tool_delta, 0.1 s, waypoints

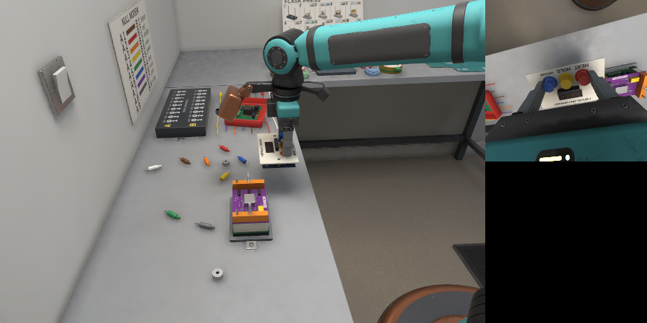R 89 446 745, 0 100 0, 2 0 -100, 83. Base. Camera 1372, -2 56 83, 100 4 0

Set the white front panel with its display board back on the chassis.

R467554481499500499491 B500500500
